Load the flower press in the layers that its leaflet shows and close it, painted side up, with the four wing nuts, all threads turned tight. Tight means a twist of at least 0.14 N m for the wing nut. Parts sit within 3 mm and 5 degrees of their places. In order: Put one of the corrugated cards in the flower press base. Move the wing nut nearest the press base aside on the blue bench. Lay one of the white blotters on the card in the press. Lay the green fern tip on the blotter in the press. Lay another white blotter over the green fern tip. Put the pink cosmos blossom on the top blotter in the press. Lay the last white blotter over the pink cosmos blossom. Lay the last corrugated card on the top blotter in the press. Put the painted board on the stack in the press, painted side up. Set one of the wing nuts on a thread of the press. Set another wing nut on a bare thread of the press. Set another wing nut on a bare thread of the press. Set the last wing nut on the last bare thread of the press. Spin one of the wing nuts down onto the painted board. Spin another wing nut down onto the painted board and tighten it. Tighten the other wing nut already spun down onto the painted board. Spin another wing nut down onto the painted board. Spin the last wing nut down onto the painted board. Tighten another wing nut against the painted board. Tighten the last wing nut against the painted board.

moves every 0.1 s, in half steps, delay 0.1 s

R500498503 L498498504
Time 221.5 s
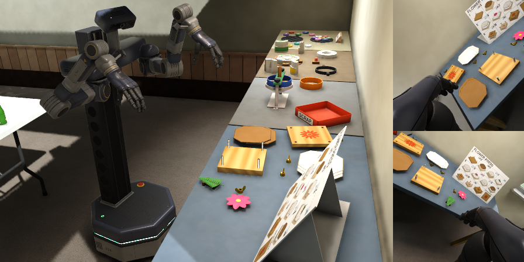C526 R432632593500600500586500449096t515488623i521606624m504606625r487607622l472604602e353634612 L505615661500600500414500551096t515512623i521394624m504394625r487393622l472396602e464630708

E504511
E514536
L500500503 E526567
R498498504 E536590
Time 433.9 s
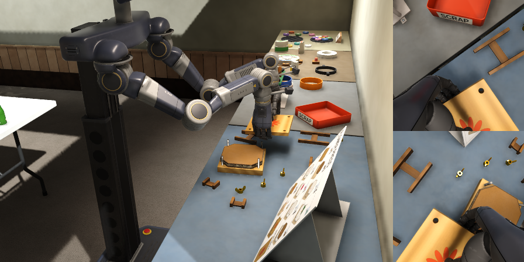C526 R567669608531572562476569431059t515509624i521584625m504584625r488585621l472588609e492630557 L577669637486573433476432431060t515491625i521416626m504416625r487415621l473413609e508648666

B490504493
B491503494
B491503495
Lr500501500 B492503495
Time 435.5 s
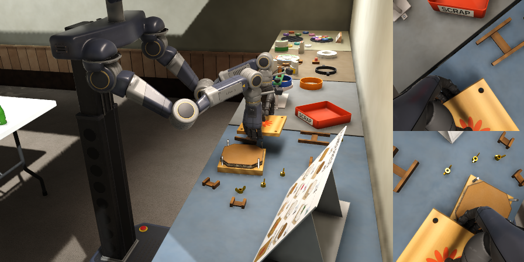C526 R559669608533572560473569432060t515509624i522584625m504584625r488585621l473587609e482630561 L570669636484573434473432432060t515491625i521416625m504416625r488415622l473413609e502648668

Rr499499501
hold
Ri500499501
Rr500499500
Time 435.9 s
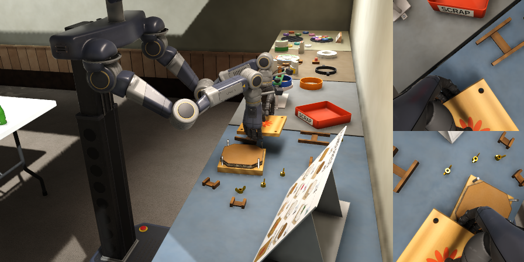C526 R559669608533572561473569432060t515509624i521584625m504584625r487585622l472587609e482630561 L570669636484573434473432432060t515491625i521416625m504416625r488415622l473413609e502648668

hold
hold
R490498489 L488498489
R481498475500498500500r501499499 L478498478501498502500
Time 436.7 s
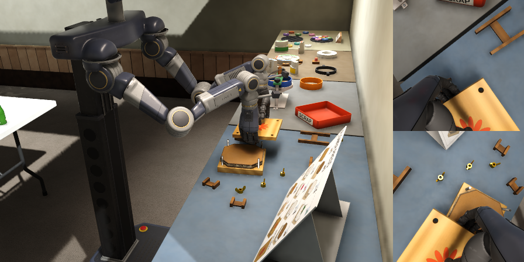C526 R553669599530572562475569432060t515509624i521584626m504584625r488585621l472587609e478634554 L563669627485573433476432431060t515491625i521416625m504416625r488415622l473413609e499651665

R460500444501492504500 L450498445501494502500e496506512
R460500444499492504500r500499500 L450498447501494502500e500502519
R460500444499492504500i500498499 L450500447501494504500e501498510
R461500446501492502500 L453500448501494504500e503498501
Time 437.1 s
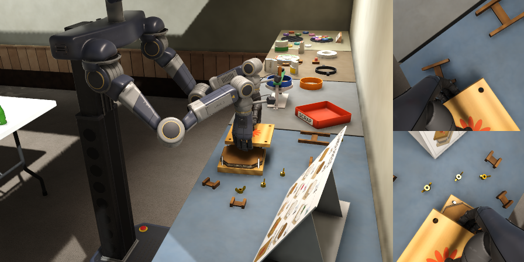C526 R544670586525573564478568430060t515509624i521584626m504584625r488585621l472587609e471639545 L552669615487573433481432429060t515491625i521416625m504416625r487415622l473413609e497653666

R464502451501494502500 L459502453499494503500i499502500e499502492
R471504459501496502500 L466504461499494503500e496504487
R483510474i501499500 L477508476r500501500e494502489
R490514489499498503500 L488512489
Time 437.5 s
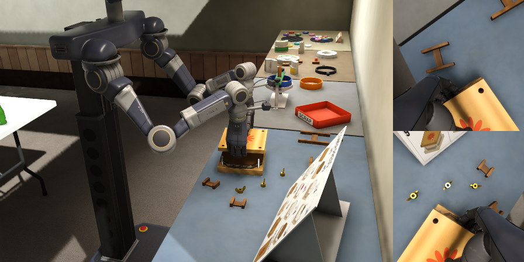C526 R537671576522573565480569430059t515509624i521584625m504584625r488585621l472588609e464643539 L544671606489573433486432428060t515491625i520416625m504416625r487415622l473413609e496654665

Ri500500501r499499500 L495510497i500501500
Rl501499500
R499498503 Li501501500
Rr500499500l500499500
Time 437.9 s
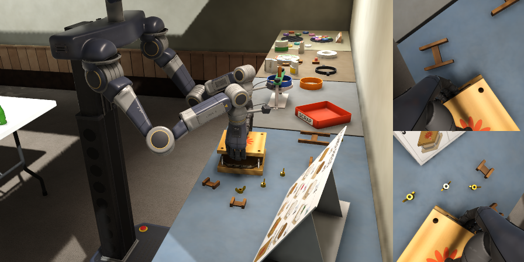C526 R537673575520573565479568430060t515509624i521585626m504584625r487585621l473587609e463644538 L544673605489573433486432428060t515491625i520416625m504416625r487415622l473413609e495655664

hold
R497504503499500498500 L496506501
R495512504501500496500 L496512501502498499500
R495514504l500499501 L496514501
R496512501i500498500 L498512501499500498500
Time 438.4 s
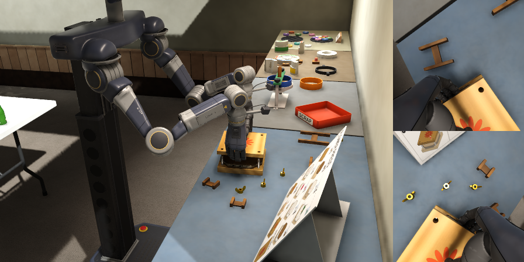C526 R537674576521573565480569430060t515509624i521585626m504584625r487585621l472587609e462645538 L544674605489573433486432428060t515491625i521416625m504416625r487415622l473413609e494655664

R498510501r501499500 L498510501
R498510501l500499500 L498508501
R498508501i500498499l500501500e501496496 L498508501
R498506501 L498508501r501501500
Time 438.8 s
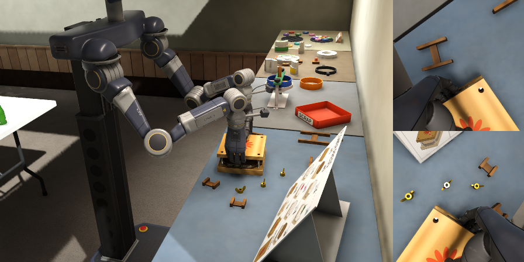C526 R537677576522573565481569430060t515509624i521585626m504584625r488585621l473587610e460646539 L544677605490573433486432428060t515491625i521416625m504416625r487415622l473413609e493656665

R498502501
Ri500498500
Rl500501499 Lr500501500
hold
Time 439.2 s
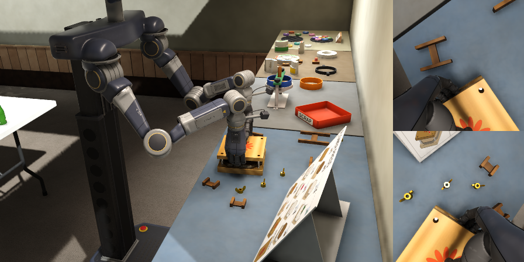C526 R537678576522573565481569430060t515509624i521584625m504584625r488585621l472588609e460646538 L544678605490573433486432428060t515491625i521416625m504416625r488415622l473413609e492656665

Rr500499500 Li499501500
R497498497498502501500l500498500 L497500505
R495502491i500499501 L499502511r499501500
R495504491498500501500r499499500 L500506513
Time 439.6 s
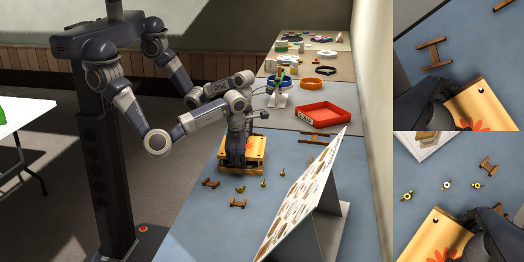C526 R537678576522573565480568430059t515509624i521584625m504584625r488585622l473589609e460646538 L544678605490573433486432428060t515491625i521416625m504416625r488415622l473413609e492657665

R496508493 L499508509
R496508495 L499508504
R497508497 L499508503
R497508499 L498508501r501500500
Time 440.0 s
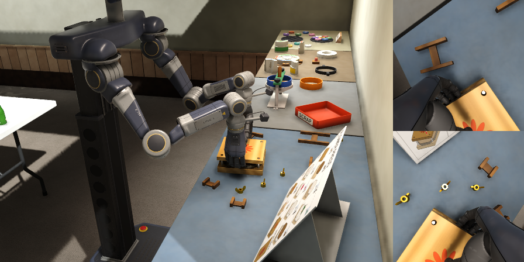C526 R536680574522573564480568429059t515509624i521584626m504584625r487585622l473587609e459647538 L544680607490573433486432428060t515491625i520416625m504415626r487415622l473413609e491657666

R498508501 L498508501i501501500
R497504497i500500499r501499500 L499504503
R496500493 L498502507
R494498487 L500500513
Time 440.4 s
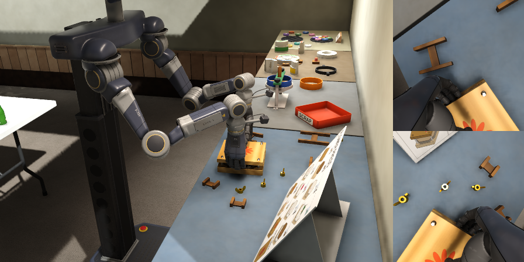C526 R536682574522573564480568429059t515509624i521584626m504584625r487585622l473587609e459647538 L544682607490573433486432428060t515491625i521416625m504416625r488416622l473413609e490658667

R495496485 L501498516i500499500
R494488483r500501500 L503486520
R494474483i500501500 L503474520
R495456485 L501456516
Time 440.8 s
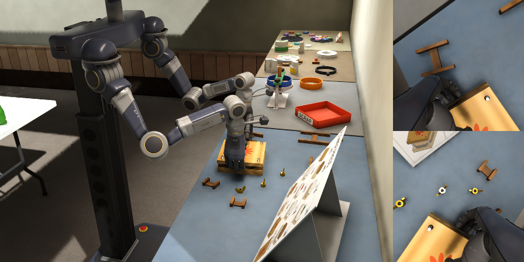C526 R535681570522573564480568429060t515509624i521584625m504584625r488584622l473587609e457647537 L545681611490573433486432428060t515491625i521416625m504416625r488416622l473413609e490658668

R496442487 L500442513e534478514
R496438489 L501436510e555460543
R495444491 L501444510e557452557
R497466497 L499466509500502500500e536466538
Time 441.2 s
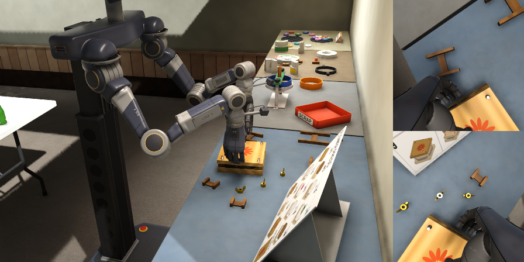C526 R535670567522573564480568429060t515509624i521584625m504584625r488585622l473587609e460644534 L546670613490573433486432428060t515491625i521416625m504416625r488416622l473413609e497653672

hold
R498498501 L498498501
hold
hold
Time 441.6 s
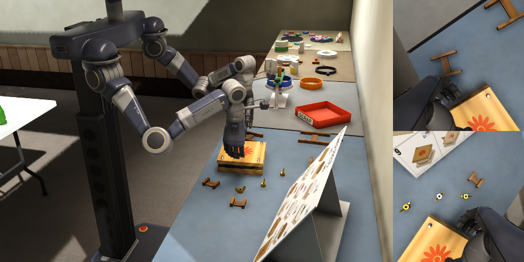C526 R535666567522574564480568429060t515509624i521584625m504584625r488585622l473587609e461642534 L546666615489573433485432428060t515491625i521416625m504416625r488416622l473413609e501649677

Rt500498500i499503501m500495499r500499500
Rt500491501i498507502m500479489r500484495l501493501
Rt500486500i495515500m501466472r501462478l503473496
Rt500483499i495515499m502467457r502459458l507452473
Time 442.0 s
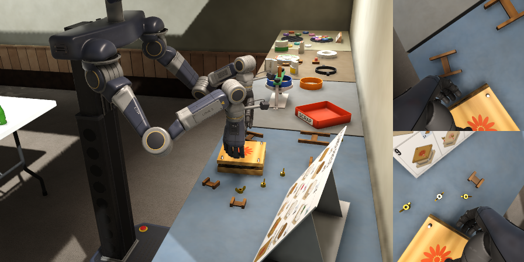C526 R535666566522573564480568429061t515507625i520588626m504577623r488581621l473585609e461642534 L546666614489573433485432428060t515491625i521416625m504416625r488416622l473413609e501649677

Rt500490499m501480465r502472456l505461457
Rt500492498r501490469l503480458
Ri499504499m501498493r501498487
Rt500497499m501499494l500501490
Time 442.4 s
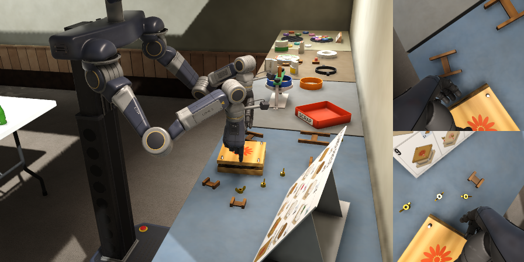C526 R535666566522573564480568429068t515491624i516603625m506544580r490540574l479538570e461642534 L546666614489573433485432428060t515491625i521416625m504416625r488416622l473413609e501649677

Rr500500498l500501497
Rm500500497r500500498l500501498
Rr500501496
Rt500502501i500499501
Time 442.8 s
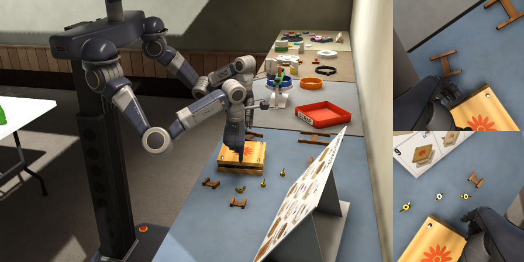C526 R535666566522573564480568429071t515488623i515604624m506543575r490539569l479539561e461642534 L546666614489573433485432428060t515491625i521416625m504416625r488416622l473413609e501649677

R487502500496492501500t500514501i500491501
R470508499490480501500t500516501i500488501e490494482
R453514499484466501500t500512500i500486500e482486464
R440520497477456501500t500511500i500488500e478472448
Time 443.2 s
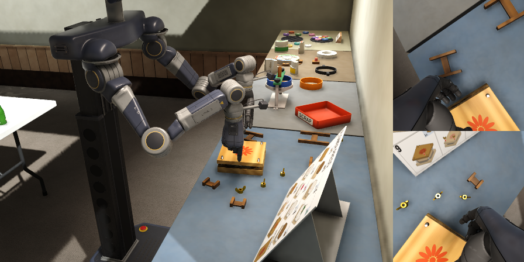C526 R532667566517576563484565426056t515499625i515596625m506543574r490540566l479539560e460642532 L546666614489573433485432428060t515491625i521416625m504416625r488416622l473413609e501649677

R435522496475452502500t500513500i500487500e476462441
R437524496475452500500t500514500i500487500e479456444
R452524495476450498500t500511500i500488500e483468461
R471524495475450494500t500509500i500489500e489480479
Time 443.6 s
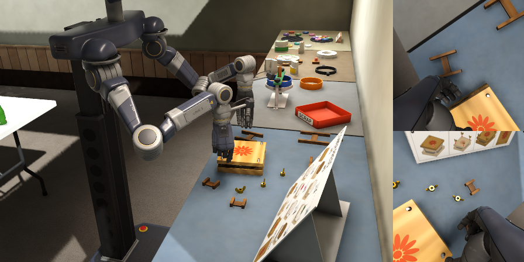C526 R518672565496586550512550415033t515513624i515580625m506543574r490540566l479539560e454635520 L546666614489573433485432428060t515491625i521416625m504416625r488416622l473413609e501649677

R494524494476450491500t500508500i500495500e497484486
R515526489475450489500t500502500i500496500e503484491
R537526485477450487500t500503500e511480494
R557524483480452486500i500496500m500500499l500500499e511490501
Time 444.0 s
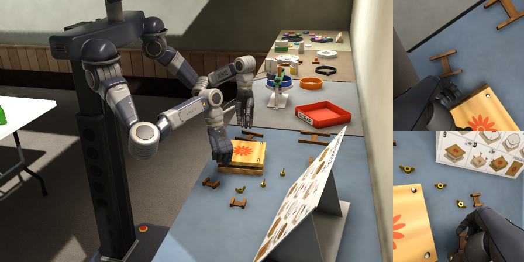C526 R516678562486594530547533418019t515523624i515571625m506543574r490540566l479539560e453631516 L546666614489573433485432428060t515491625i521416625m504416625r488416622l473413609e501649677

R576524481482452483500t501506499i501493499m500500497r500500497l501500497
R586524479483454480500t501502500i500498500m500501500r499500500l500500499
R590522478485456480500t501500500i499502500m500500501r500500501
R588522479487458481500t500498500l500500501e516488505
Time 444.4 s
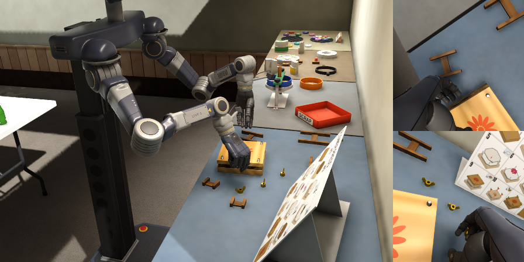C526 R532684557490599511576515437013t515526624i516566625m506543572r490540564l479539558e456629517 L546666614489573433485432428060t515491625i521416625m504416625r488416622l473413609e501649677

R572518482492466482500e512490504
R551510487495476485500
R527506493497486491500
hold
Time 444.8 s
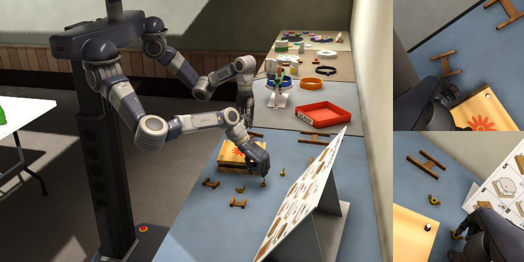C526 R548688553499600502591501459017t515524624i515569625m506543574r490540566l479539559e458627518 L546666614489573433485432428060t515491625i521416625m504416625r488416622l473413609e501649677

hold
hold
hold
R499498503
R499498504
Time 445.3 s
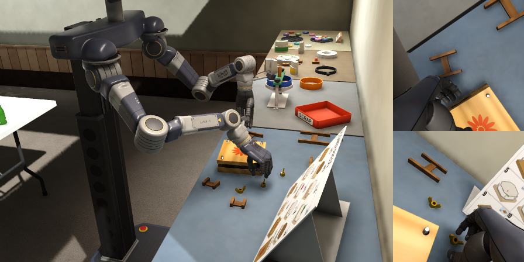C526 R549689553501600501592499461017t515524624i515569625m506543574r490540566l479539559e458627518 L546666614489573433485432428060t515491625i521416625m504416625r488416622l473413609e501649677

hold
hold
R499500498
R503508491
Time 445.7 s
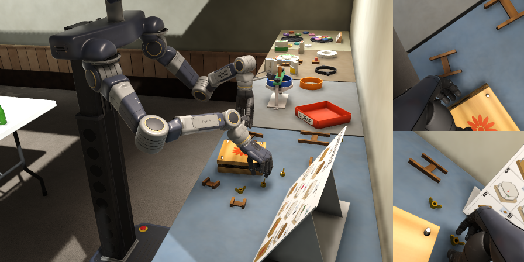C526 R549688553501600501592499461017t515524624i515569625m506543574r490540566l479539559e459627518 L546666614489573433485432428060t515491625i521416625m504416625r488416622l473413609e501649677

R509518482499500503500
R510524480
R507524483
R503522491
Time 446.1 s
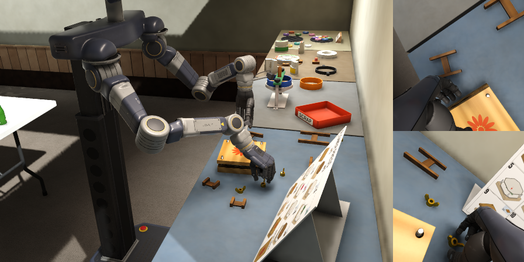C526 R551693549500600501592501461017t515524624i515569625m506543574r490540566l479539559e459628519 L546666614489573433485432428060t515491625i521416625m504416625r488416622l473413609e501649677

R499516498
R499508503
R498502501
hold
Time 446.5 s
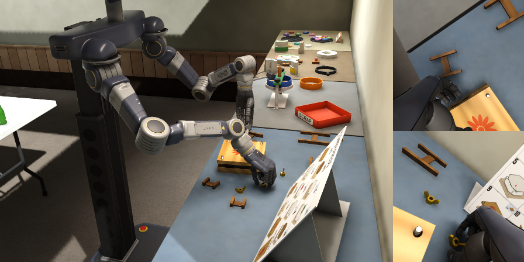C526 R552696549500600501592500461017t515524624i515569625m506543574r490540566l479539559e459629520 L546666614489573433485432428060t515491625i521416625m504416625r488416622l473413609e501649677

hold
Rt499504500i500496500
hold
Rt500504500i500496500
Rt500504500i500495500
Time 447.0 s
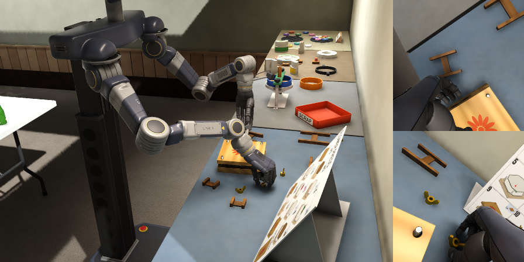C526 R552696549500600501592500461013t515527624i515568625m506543574r490540566l479539559e459629520 L546666614489573433485432428060t515491625i521416625m504416625r488416622l473413609e501649677

Ri500495500
Rt500503500i501494500
Rt500503501i501493500
Rt500503500i501493499
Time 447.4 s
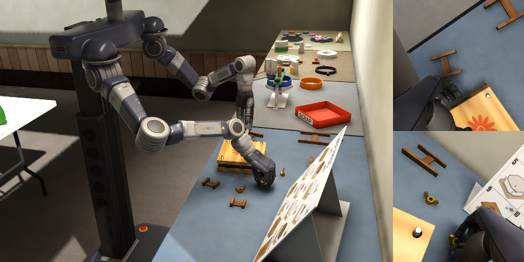C526 R552695548501600501592500461008t515531624i515565626m506543574r490540566l479539559e459629520 L546666614489573433485432428060t515491625i521416625m504416625r488416622l473413609e501649677

Rt500504500i501492499
Rt500501499i500497499
Rt500506498i501492498m500500499r500500499
Rt501511497i502487496m500500497r500500497l500500498
Rt502515495i503484494l501500497
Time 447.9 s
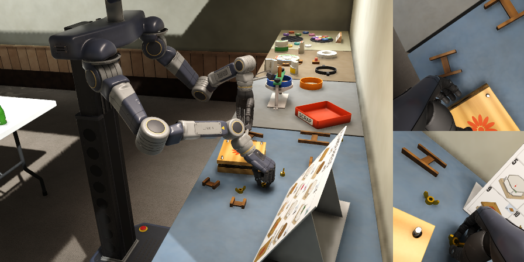C526 R552696548501600501592500461005t515532624i515561626m506543574r490540566l479539559e459629520 L546666614489573433485432428060t515491625i521416625m504416625r488416622l473413609e501649677

Ri503485495m500500497r500500497
R496488501m500500497r500500497l501501497 L505500515e504494513
R496460501m500500497r500500497e508478491 L518502540e507486540
R499430511498494501500t501512497i501488496m500500497r500500497l500500498e509464484 L531504568e509478564
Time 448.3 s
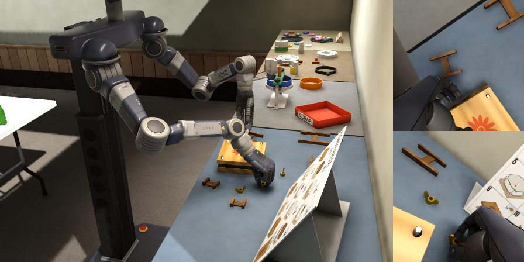C526 R552695549500600501592500461003t515533624i517560626m506543570r490540562l479539556e459629520 L546666615489573433485432428060t515491625i521416625m504416625r488416622l473413609e501649678

R499414528498482501500t500507498i500492497m500500497r500500497l500500498e509458484 L538506588e508468580
R500416551500464500500t500506499i500493498m500500497l500500498e511460488 L544508599e503462583
R502430573500448500500m500500497r499501498e515462495 L545508603e498470568
R503448590499436498500m500501498l500501499e523470505 L547508600e493480549
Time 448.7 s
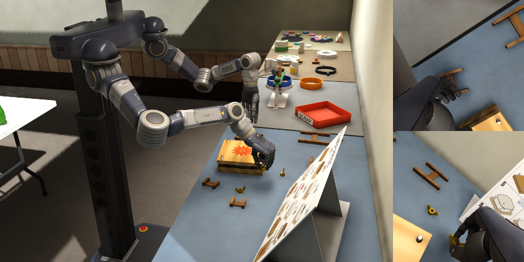C526 R552679554500600500597500474004t515533624i516560625m506544567r491540559l479540553e460621516 L555667633489573433485432428060t515491625i521416625m504416625r488416622l473413609e502643694

R504462598499430498500t501507498r500502499e525478513 L546508598e496482537
R503474602502426499500t501509498i501492498e531486523 L546508598e496480533
R503488602502426499500t501510497i501490497m500500499r500501499e537494534 L546508598e501478527
R502500601499426498500t501511496i502489496r499501499l500501499 L543508597e504476524
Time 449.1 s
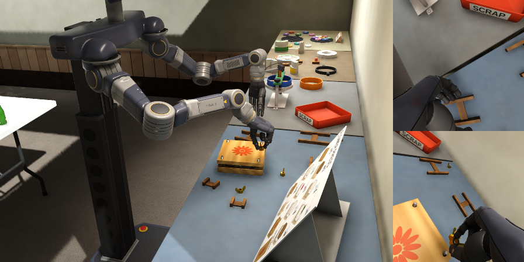C526 R553670575500600500597500525005t515533624i516560626m507545565r490542558l478541552e466615519 L565669655489573433485432429060t515491625i521416625m504416625r488416622l473413609e501639704

R503510596499428498500t501512496i502487495 L542506593e509472520
R500520576501444497500t501513496i502486495m500501499r500501499 L537504578
R498528543501470497500t501514495 L525504555
R496524514500488500500 L512502530
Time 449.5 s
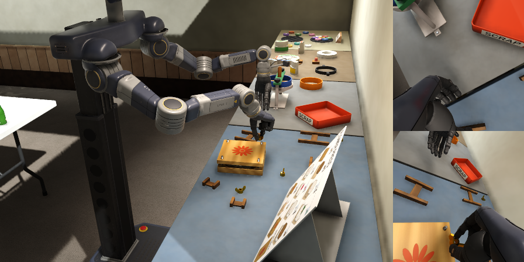C526 R554672596501600500573500569004t516533624i516560625m507545564r490543557l478542551e474617529 L575671675489573432485432429060t515491625i521416625m504416625r488416622l473413609e502633709

R496512499t501510497i502490497m500500499r500500499 L503498509
Rt500506499i501494499 L498496501
R497498497i501493498m500499501r500500501
Rl501499501
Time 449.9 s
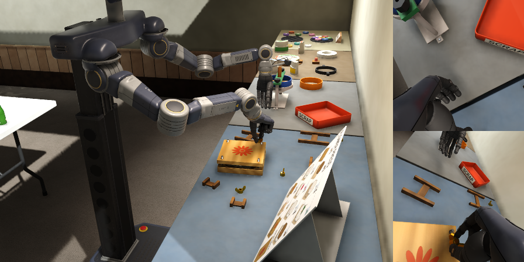C526 R554676597501600500569500572004t516533624i516560626m507545563r490543556l478542551e475619531 L577672679489573433485432428060t515491625i521416625m504416625r488416622l473413609e502632709

Rm500499502
hold
R497498497
hold
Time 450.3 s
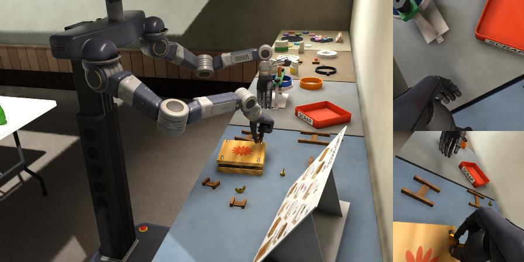C526 R554676597501600500569500572004t515533625i516560626m507544564r490543557l479541552e475619531 L577672679489573433485432428060t515491625i521416625m504416625r488416622l473413609e502632709

hold
R497498499
hold
R499498503
R508502518
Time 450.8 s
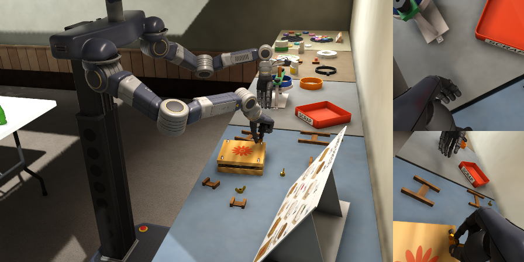C526 R554676597501600500569500572004t515533625i516560626m507544564r490543557l479541552e475619531 L577672679489573433485432428060t515491625i521416625m504416625r488416622l473413609e502632709

R518506534
R518512534
R511516521
R503514508
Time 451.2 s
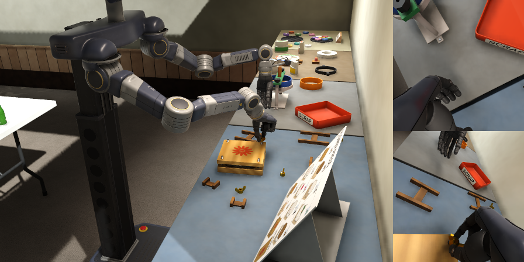C526 R558678603500600500569500572004t515533625i516560626m507544564r490543557l479541552e478620537 L577672679489573433485432428060t515491625i521416625m504416625r488416622l473413609e502632709

R497512499501506497500
R495508497500530500500e493514498
R496504499500558500500e489530504
R496502499498572501500t500509497i501492498e487546519
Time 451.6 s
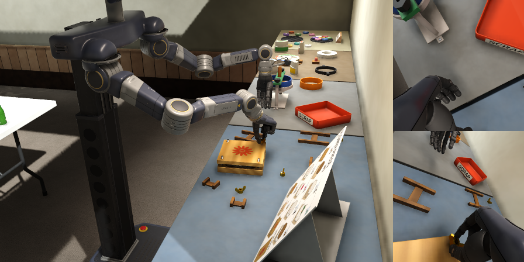C526 R558680604501600500579500561004t515533625i516560626m507544564r490543557l479541552e478622538 L577672679489573433485432428060t515491625i521416625m504416625r488416622l473413609e502632709

R497502499500584500500t501510497i501491497m500501499e489562544
R497502499501594502500t502512496i502489496r500500499l500501499e496556563
R497502497499602503500t503513496i502487496
R497502497498610501500t503514495i502486495m500500499
